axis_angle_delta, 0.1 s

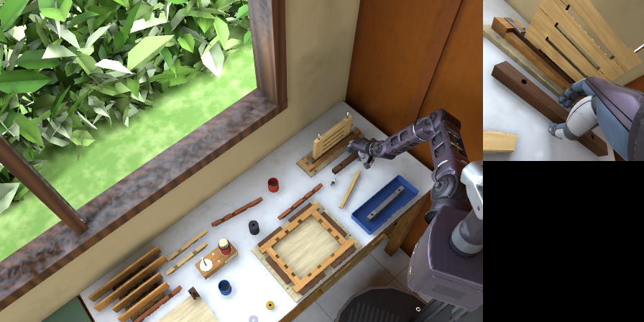R 367 -523 839, 12 -7 -99, 85 -51 14, 36, tips 13 15 104, 19 63 105, 5 64 105, -8 34 55, -18 32 50. Base. Camera 287 491 2397, 28 -46 -85, -92 -37 -10

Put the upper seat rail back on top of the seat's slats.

position: 0.0 0.0 -0.2; rotation: -0.96 -0.20 -0.20 0.1; gripper: 3.6; index: 0.0 0.0 0.0; middle: -0.1 -0.1 0.0; little: -0.1 0.0 -0.1
base: 0.0 0.0 0.0
